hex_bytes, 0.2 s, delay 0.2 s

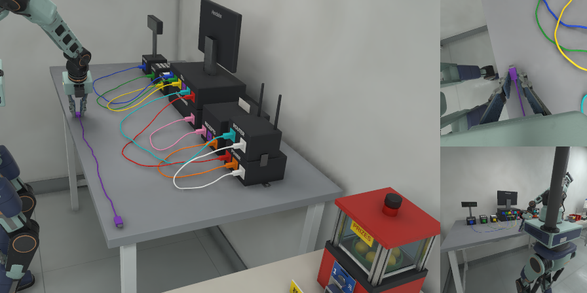R -485 672 1513, -17 90 40, 91 -1 41, 17. Base. Camera 1547, 4 46 89, 100 -8 0

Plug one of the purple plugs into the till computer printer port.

8AB95169376880092FFFF800800800
